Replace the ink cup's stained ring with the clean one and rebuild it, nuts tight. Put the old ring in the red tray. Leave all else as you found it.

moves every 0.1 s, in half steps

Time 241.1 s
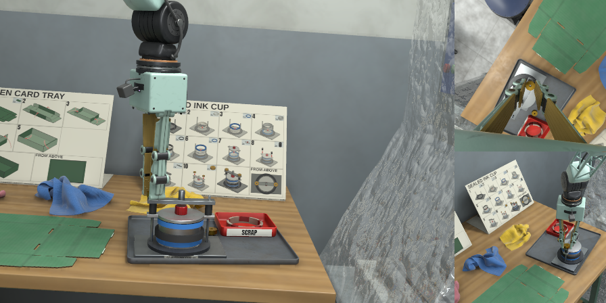C511 R466577548501600500452500587026e416406483

R500500500500580500500
R500502500502580500500
R500502500502580500500
R500502500502580500500
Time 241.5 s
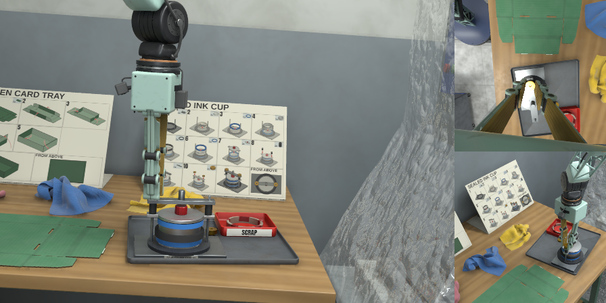C511 R466577548501600500519500598026e416407483

R500502500502580500500
R500502500502580500500
R500502500502580500500
R500502500502580500500
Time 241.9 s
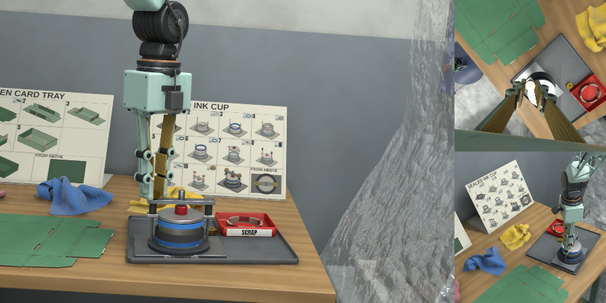C511 R466577548500600500573500569026e416407483

R500502500502580500500
R500502500502580500500
R500502500500580500500
R500502500500580500500
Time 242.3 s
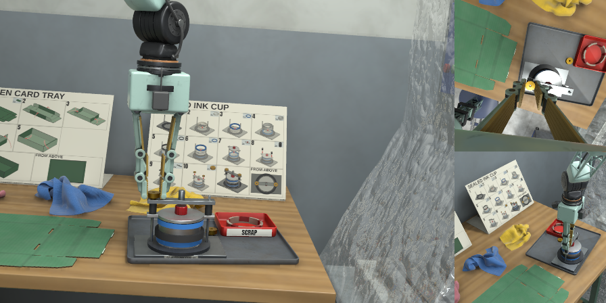C511 R466577548500600500599500514026e417407483

R500502500500580500500
R500502500500578500510
R500502500500554500500
R500502500500524498500
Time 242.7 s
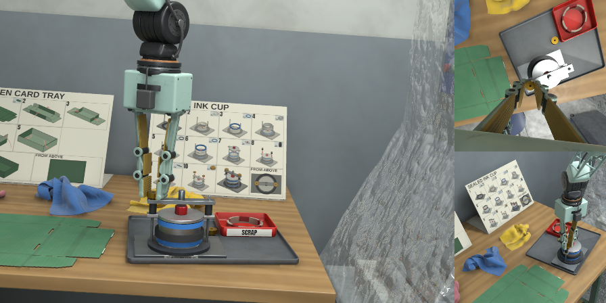C511 R466577548500600500593500464026e417407483

hold
hold
hold
hold
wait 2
